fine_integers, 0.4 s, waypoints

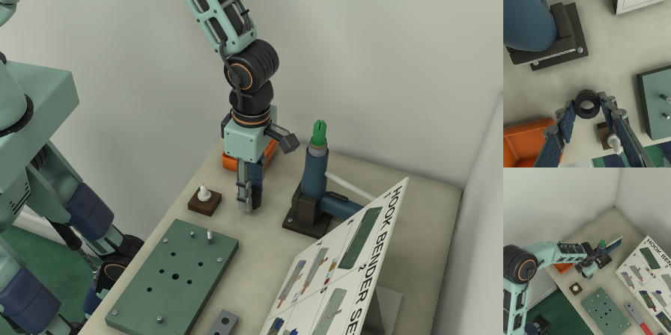R 483 87 44, -1 -1 -100, -14 -99 1, 41. Base. Camera 682 -602 791, -20 70 -69, 96 27 0
48331,8742,4427,31266,-2181,-109,4118,0,0,0

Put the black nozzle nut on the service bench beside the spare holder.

48320,8682,2577,31196,-3320,-94,2956,0,0,0
